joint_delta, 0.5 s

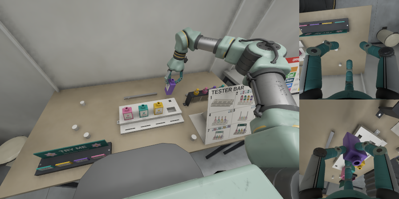R joints 100 38 -101 75 -106 100 4, 588 -250 993, -1 14 -99, -100 -1 0, 27, tips 0 -16 142, 24 10 145, -22 9 145. L joints 120 83 -94 114 -135 147 89, 335 460 1099, -1 0 -100, -42 91 0, 58, tips 0 37 147, 32 -18 146, -33 -18 147. Torso joints 367. Base. Head -12 48. Camera 103 -15 1400, 66 -14 -74, -21 -98 0

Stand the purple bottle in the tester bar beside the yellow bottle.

R541521449624521530073485t500506497i469493484m532495483 L500500500500500500500501t500500499i501501500m499500500 B500500500
